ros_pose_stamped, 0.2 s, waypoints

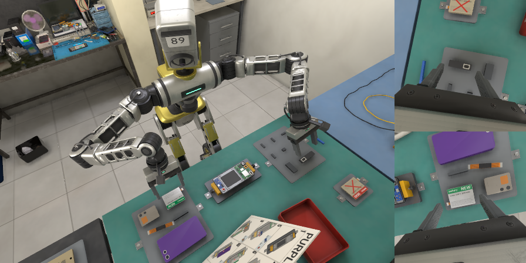R 418 -267 69, 31 1 -95, 3 -100 0, 87. L 531 280 69, 39 20 -90, 4 -98 -20, 74. Base. Camera 766 -285 763, -59 25 -76, 47 88 -7
right_pose: {position: {x: 0.4176, y: -0.2673, z: 0.0695}, orientation: {x: -0.987, y: -0.016, z: -0.158, w: 0.001}}
right_gripper: {position: 0.0870}
left_pose: {position: {x: 0.5311, y: 0.2804, z: 0.0692}, orientation: {x: -0.974, y: -0.002, z: -0.202, w: 0.104}}
left_gripper: {position: 0.0744}
base: {forward: 0.0000, left: 0.0000, turn_left: 0.000}

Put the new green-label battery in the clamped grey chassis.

right_pose: {position: {x: 0.4216, y: -0.2676, z: 0.0585}, orientation: {x: -0.987, y: -0.016, z: -0.158, w: 0.001}}
left_pose: {position: {x: 0.5311, y: 0.2804, z: 0.0693}, orientation: {x: -0.974, y: -0.002, z: -0.202, w: 0.104}}
base: {forward: 0.0001, left: -0.0001, turn_left: 0.000}
